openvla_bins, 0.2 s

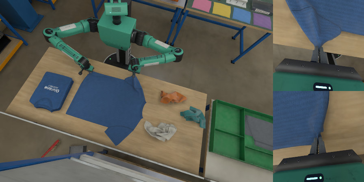R -469 -194 1411, -5 28 96, -96 -29 4, 3. L -24 -171 1379, -6 31 95, -96 -28 3, 4. Base. Camera 2123, 8 -37 -93

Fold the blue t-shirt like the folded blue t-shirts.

127 132 120 136 130 128 2 125 137 107 137 130 127 0 128 128 128
